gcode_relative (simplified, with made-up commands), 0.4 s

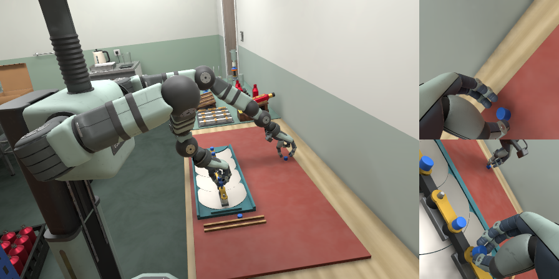R 396 105 886, 4 -2 -100, 91 42 3, 8, tips 13 29 104, 20 49 105, 5 50 105, -9 36 46. L 668 359 837, 0 0 -100, -99 -17 0, 28, tips 13 -20 104, 20 -60 105, 5 -61 104, -8 -34 55. Base. Camera 466 -693 1434, -10 90 -43, 99 6 -10

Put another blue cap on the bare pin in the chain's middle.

T1 G91 G1 X0.1 Y-1.0 Z-9.0 A-0.5 B-0.2 C0.0 S0.0
T2 G91 G1 X0.6 Y0.5 Z-10.4 A0.0 B0.0 C0.0 S12.7
T2 M100 (thumb) 0.0 -4.9 0.6
T2 M100 (index) 0.1 7.3 1.0
T2 M100 (middle) 0.0 8.7 1.2
T2 M100 (ring) 0.0 0.3 1.4
